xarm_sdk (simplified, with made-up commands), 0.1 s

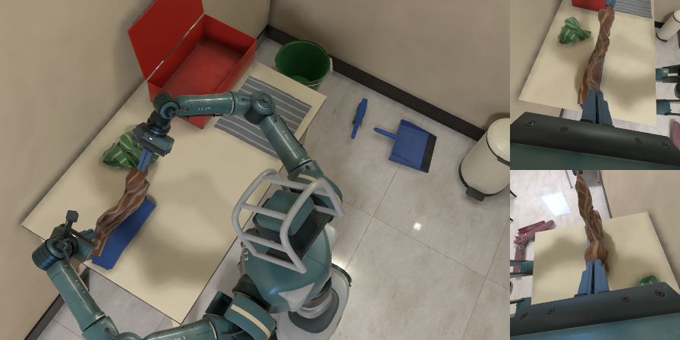R 528 -25 249, 4 63 -78, 100 2 6, 2. L 524 227 253, 5 -62 -78, -100 0 -7, 2. Base. Camera -71 557 1758, 18 -44 -88, -87 -50 7
right.set_servo_cartesian([528.3, -25.2, 249.0, 175.2, -38.9, 94.1])
right.set_gripper_position(16)
left.set_servo_cartesian([523.8, 226.9, 252.7, -175.1, -38.5, -92.9])
left.set_gripper_position(15)
base.move(0.0, 0.0, 0.0)

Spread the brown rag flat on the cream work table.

right.set_servo_cartesian([508.5, -26.1, 228.1, 174.5, -38.0, 94.5])
right.set_gripper_position(35)
left.set_servo_cartesian([504.9, 227.4, 231.9, -174.1, -36.7, -93.6])
left.set_gripper_position(0)
base.move(0.0, -0.2, 0.0)
